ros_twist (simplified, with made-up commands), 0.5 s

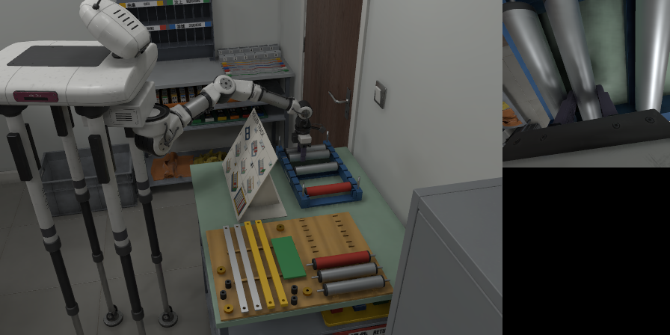R 769 383 45, -1 -1 -100, 26 -96 1, 37. Base. Camera 705 -1463 1169, -7 84 -54, 100 7 -2

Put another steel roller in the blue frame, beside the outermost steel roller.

twist: {linear: {x: 0.000, y: 0.000, z: -0.002}, angular: {x: 0.00, y: 0.00, z: 0.00}}
gripper: {position: 0.027}
cmd_vel: {linear: {x: 0.000, y: 0.000}, angular: {z: 0.000}}
